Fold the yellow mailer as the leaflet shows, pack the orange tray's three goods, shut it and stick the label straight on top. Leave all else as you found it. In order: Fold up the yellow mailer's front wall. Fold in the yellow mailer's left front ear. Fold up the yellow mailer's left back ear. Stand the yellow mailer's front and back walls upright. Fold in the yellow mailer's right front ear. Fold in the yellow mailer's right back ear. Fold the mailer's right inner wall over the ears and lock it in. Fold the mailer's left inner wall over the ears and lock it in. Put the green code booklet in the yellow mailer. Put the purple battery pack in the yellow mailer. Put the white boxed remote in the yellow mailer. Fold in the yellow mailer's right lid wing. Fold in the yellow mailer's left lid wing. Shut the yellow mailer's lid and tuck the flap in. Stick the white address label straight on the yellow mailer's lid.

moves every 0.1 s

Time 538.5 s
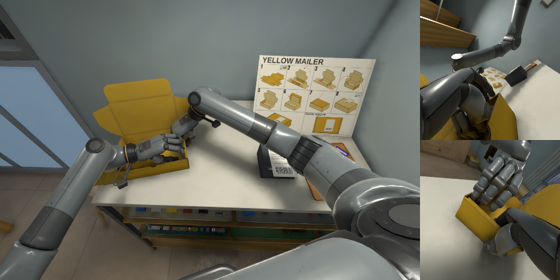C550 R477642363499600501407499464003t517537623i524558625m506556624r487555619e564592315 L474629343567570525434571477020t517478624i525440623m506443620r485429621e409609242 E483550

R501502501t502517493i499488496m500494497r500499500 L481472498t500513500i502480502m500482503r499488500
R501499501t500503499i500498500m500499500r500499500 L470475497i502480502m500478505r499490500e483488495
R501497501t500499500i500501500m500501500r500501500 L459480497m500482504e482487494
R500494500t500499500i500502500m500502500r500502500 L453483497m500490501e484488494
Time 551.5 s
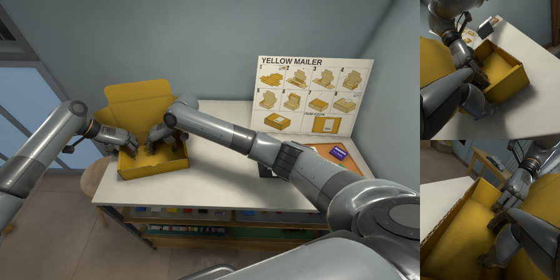C550 R456643358499600500400499494063t516506623i527586625m506585624r484586621e554595314 L422641352500600500403500477021t517469622i525431624m506431625r485431621e397588263 E483550

Rt501506501i500498500 Lt501489497r500503499
Rt501505501 Lt501488497i499510498
Ri500499501 Lt501487496i499511497r500502500
Rt501504500i500499500 Lt501486496m500506498
Rm500501500
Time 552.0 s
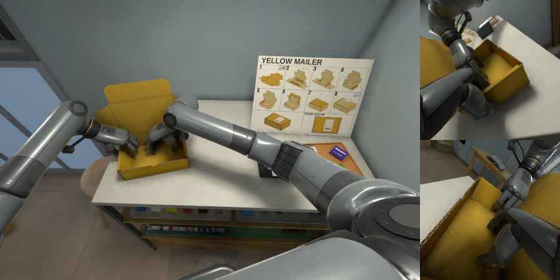C550 R456643358499600500400499494063t516505623i527586625m506585624r484586621e554595315 L422641352500600500403500477020t517468622i525432624m506431624r486432621e397588263 E483550

Rt501503501 Lt502484495i499512497r500503499
R503516500t501503501 Lt501490497i499507498m500504499r500502500
R503508500t501501501i500501500m500503501r500502500 Lt500499500i500501500m500501500r500501500
R502498498499499502500t501507500i499494500m500495500r500496500 Lt500496499i500504499
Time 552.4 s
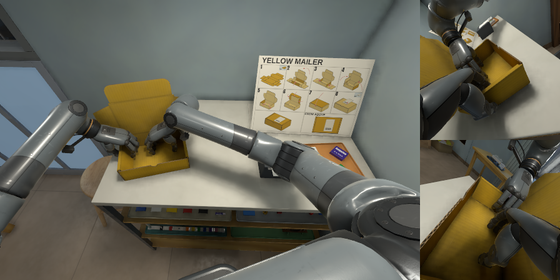C550 R457643358500600500400500494063t516507623i527586624m506587624r484587621e554595314 L422641352500600500403500477022t517469623i526431624m506431624r486432621e398587262 E483550

R499486492499498507500t501511500i499489500m500489500r501490500 Lt501485495i499511497m500506498r500503499
R496474486499496511500t501512500i499488500m500488500r501488500 Lt503473489i499517495m500509497r500504499
R495469480498495514500t500511500i499489500m500489500r501488500 Lt503473489
R493468478497495517500i500496500m500499500r501494500
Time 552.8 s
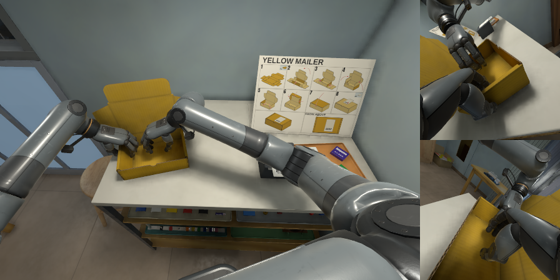C550 R455631350482598497402482488036t517520624i526572625m506573624r485573621e561597311 L422641352500600500403500477019t517468622i525432624m506432624r486433621e398587262 E483550

R492473478497495518500t500498500m500499500r500499500 Lr500504499
R489480480497495518500t500501500i500498500m500498500r500498500
R485490483497496517500t501506499i500495499m500497500
R482497484496497517500t500501500i500499500m500499500r500499500
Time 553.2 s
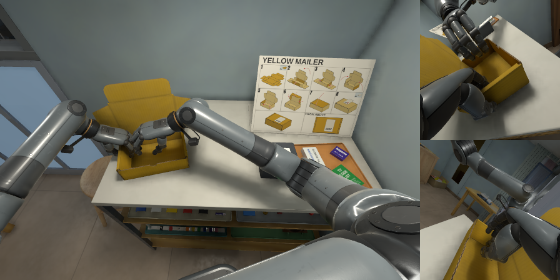C550 R449624341457590491412456483030t517523623i526569624m506571624r485571621e564603305 L421641352500600500403500477015t517466622i525435624m506434623r486434620e398587262 E483550

R482499485496497518500t500502500i500499500m500499500r500499500
R481501486496497517500t501511498i500494499m500496499
R479505486497498514500t500501500i500501500m500500501
R478507488498498511500i500502500m500500501
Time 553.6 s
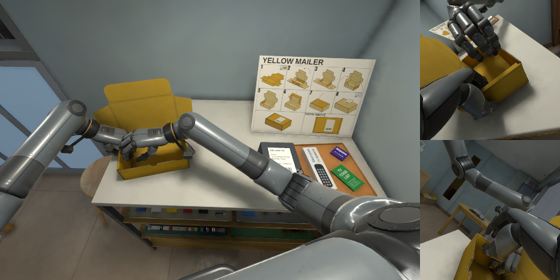C550 R439624334437576485426436483024t517528623i525568624m506570624r485570621e559609298 L421641352500600500403500477013t517465621i525435623m506435623r486435620e398587262 E483550

R480510492i500504501
R484510496
R491506498
R498502500
